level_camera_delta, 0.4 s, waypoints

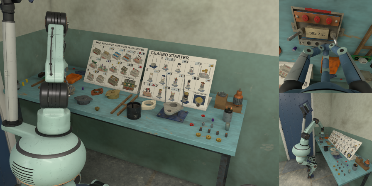R -495 723 1644, 0 100 0, -66 0 75, 0, tips 0 -5 146, 5 2 146, -3 3 146. Base. Camera 783, 1 44 90, 100 -1 0

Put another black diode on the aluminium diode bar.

R490450480499520501508t500489501i509505500m489505501 B500501501
